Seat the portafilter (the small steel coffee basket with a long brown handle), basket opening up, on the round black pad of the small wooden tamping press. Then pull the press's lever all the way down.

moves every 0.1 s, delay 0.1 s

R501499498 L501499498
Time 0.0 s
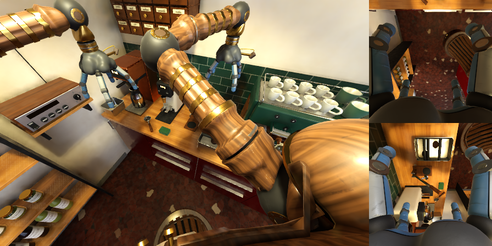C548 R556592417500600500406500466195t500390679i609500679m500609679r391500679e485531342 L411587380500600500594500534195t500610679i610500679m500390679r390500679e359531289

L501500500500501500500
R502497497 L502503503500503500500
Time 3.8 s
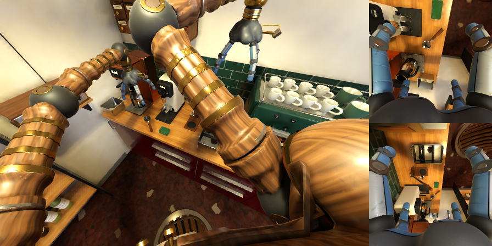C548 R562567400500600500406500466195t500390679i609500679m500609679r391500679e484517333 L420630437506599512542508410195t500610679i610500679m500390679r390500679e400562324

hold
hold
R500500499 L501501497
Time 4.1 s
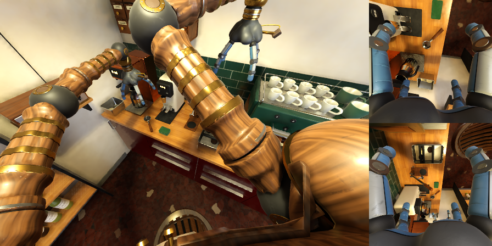C548 R562567400500600500406500466195t500390679i609500679m500609679r391500679e484517333 L420630437506599512542508410195t500610679i610500679m500390679r390500679e400562324

R500503498e501507503 L501504497e511508504
R500508498e501512503 L500507497e511512504
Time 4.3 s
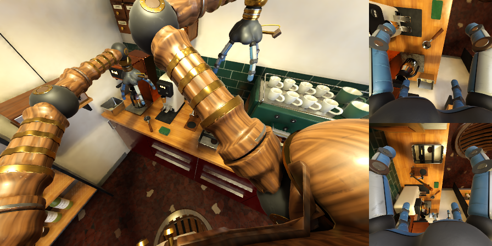C548 R562567400500600500406500466195t500390679i609500679m500609679r391500679e484517333 L420630437506599511542508410195t500610679i610500679m500390679r390500679e400562324

R500512498e502516503 L500511497e511515504
R500515498e502520503 L500515498e510518504
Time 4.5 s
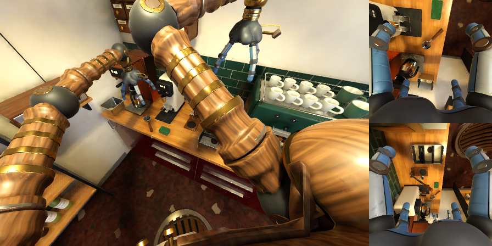C548 R562567400500600500406500466195t500390679i609500679m500609679r391500679e484517334 L420630437506599511542508410195t500610679i610500679m500390679r390500679e400563324

R500519498e501523503 L500519498e510523504
R500522499e501525504 L500522497e510525504
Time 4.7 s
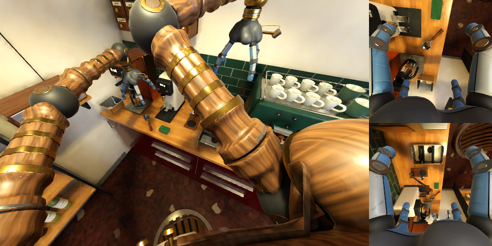C548 R562567400500600500406500466195t500390679i609500679m500609679r391500679e484517334 L420630437506599512542508410195t500610679i610500679m500390679r390500679e400562324

R500525499e500526504 L500525497e510526504
R500524498e500525503 L500524497e510525504
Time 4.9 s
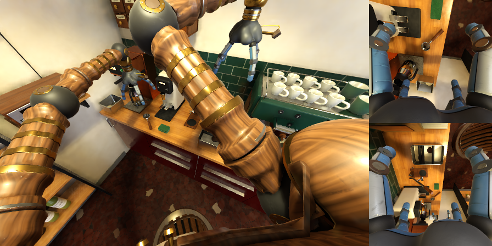C548 R562568400500600500406500466195t500390679i609500679m500609679r391500679e484517334 L420630437506599511542508410195t500610679i610500679m500390679r390500679e400563324

R500520498e501523503 L501520497e510523504
R500518498e501523503 L501518497e510522504
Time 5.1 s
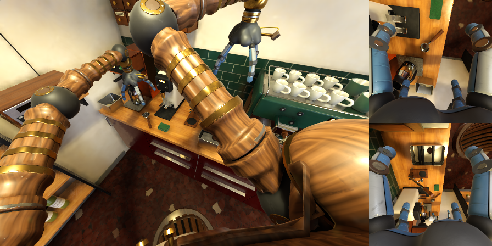C548 R562569400500600500406500466195t500390679i609500679m500609679r391500679e484518334 L420632437506599511542508410195t500610679i610500679m500390679r390500679e400563324

R500519498e501523503 L500518497e510523504
R500518498e501523503 L500518497e510523504
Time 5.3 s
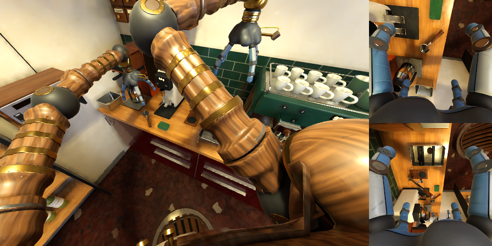C548 R562569400500600500406500466195t500390679i609500679m500609679r391500679e484518334 L420632437506599511542508410195t500610679i610500679m500390679r390500679e400563324

R500519498e501522503 L500519498e510522504
R500519498e501522503 L500519498e510521504
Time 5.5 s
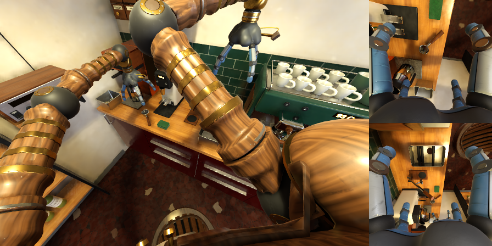C548 R562569400500600500406500466195t500390679i609500679m500609679r391500679e484518334 L420632437506599511542508410195t500610679i610500679m500390679r390500679e400563324

R500518498e501522503 L500518498e510521504
R500517498e501522503 L500517497e510521504
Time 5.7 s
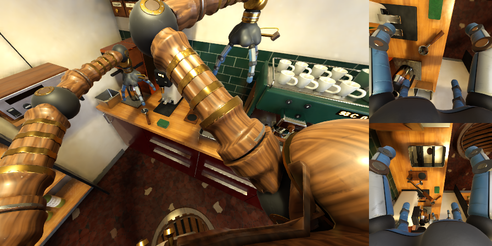C548 R562569400500600500406500466195t500390679i609500679m500609679r391500679e484518334 L420632437506599511542508410195t500610679i610500679m500390679r390500679e400563324

R500517498e502521503 L500517497e510522504
R500518499e502522503 L500518497e510522504
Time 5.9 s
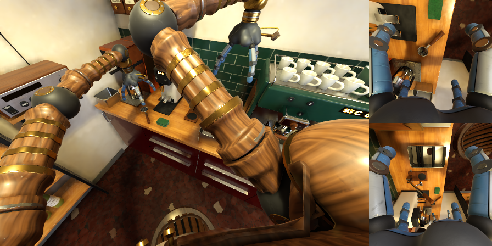C548 R562569400500600500406500466195t500390679i609500679m500609679r391500679e484518334 L420632437506599511542508410195t500610679i610500679m500390679r390500679e400563324

R500518499e502523503 L501518497e510522504
R500520498e501524503 L501519498e510523504
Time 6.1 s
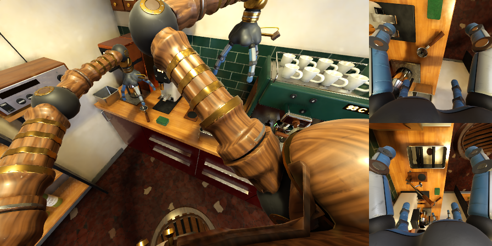C548 R562569400500600500406500466195t500390679i609500679m500609679r391500679e484518334 L419632437506599511542508410195t500610679i610500679m500390679r390500679e400563324

R500519498e501523503 L500519498e510523504
R500520498e501523503 L500520497e509523504
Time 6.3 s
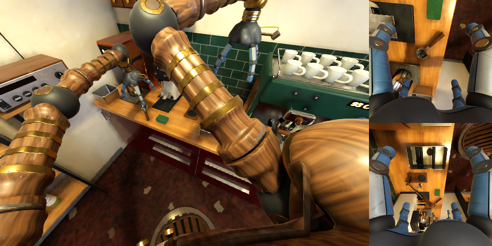C548 R562569400500600500406500466195t500390679i609500679m500609679r391500679e484518334 L420631437506599511542508410195t500610679i610500679m500390679r390500679e400563324

R500519498e501523503 L500519497e509523503
R500520498e501523503 L500519498e509523504
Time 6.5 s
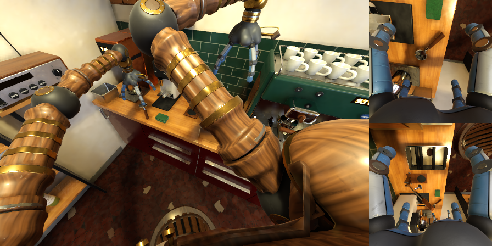C548 R562569400500600500406500466195t500390679i609500679m500609679r391500679e484518334 L420632437506599511542508410195t500610679i610500679m500390679r390500679e400563324

R500518499e501522503 L500518498e510522504
R500517499e501521503 L501517497e509521504
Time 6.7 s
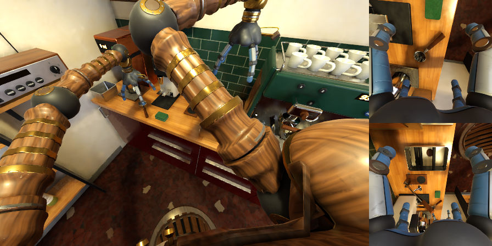C548 R562569400500600500406500466195t500390679i609500679m500609679r391500679e484518334 L419632437506599512542508410195t500610679i610500679m500390679r390500679e400563325

R500516498e501520502 L501516497e509520503
R500518498e501522502 L500518498e509521503
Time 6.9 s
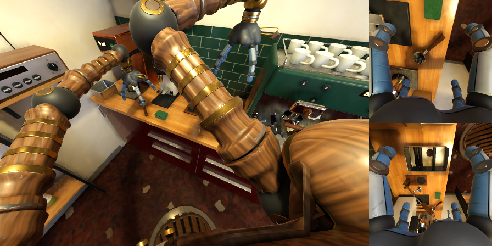C548 R562569400500600500406500466195t500390679i609500679m500609679r391500679e484518334 L420632437506599511542508410195t500610679i610500679m500390679r390500679e400563324

R500520498e501524503 L500520498e510523504
R500520499e501524503 L500520498e509523503
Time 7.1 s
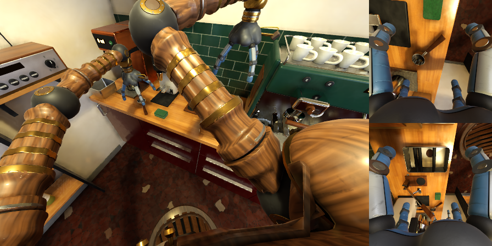C548 R562569400500600500406500466195t500390679i609500679m500609679r391500679e484517334 L420631437506599512542508410195t500610679i610500679m500390679r390500679e400563325

R500520499e501523503 L500520498e509523503
R500518498e501522503 L500518498e509522503
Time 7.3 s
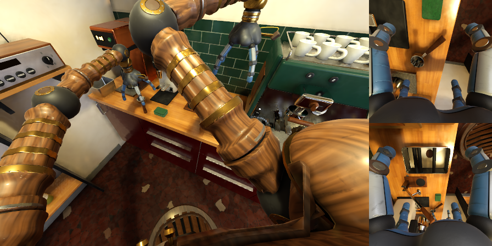C548 R562569400500600500406500466195t500390679i609500679m500609679r391500679e484518334 L420632437506599511542508410195t500610679i610500679m500390679r390500679e400563325

R500517498e501521503 L500517497e509521503
R500517498e501521502 L500516497e508521503
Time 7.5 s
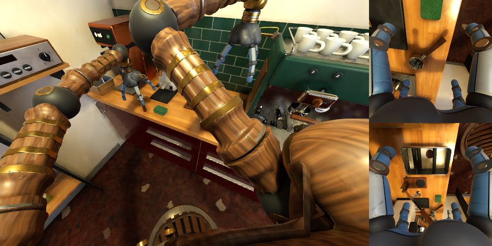C548 R562569400500600500406500466195t500390679i609500679m500609679r391500679e484518334 L420632437506599511542508410195t500610679i610500679m500390679r390500679e400563325

R500515498e502521502 L500515497e509521503
R500512499e503519502 L500512498e510518503
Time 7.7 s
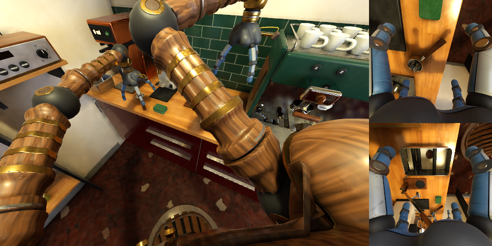C548 R562569400500600500406500466195t500390679i609500679m500609679r391500679e484518334 L419631437506599511542508410195t500610679i610500679m500390679r390500679e400563325

R500508499e502513503 L501507498e510513504
Re501508503 L501503498
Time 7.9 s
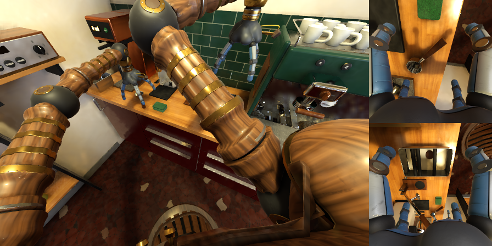C548 R562567400500600500406500466195t500390679i609500679m500609679r391500679e484517334 L419630437506599511542508410195t500610679i610500679m500390679r390500679e400562325

hold
hold
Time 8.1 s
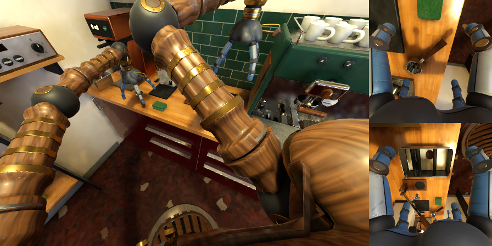C548 R562567400500600500406500466195t500390679i609500679m500609679r391500679e484517334 L420629437506599512542508410195t500610679i610500679m500390679r390500679e400562325

hold
hold
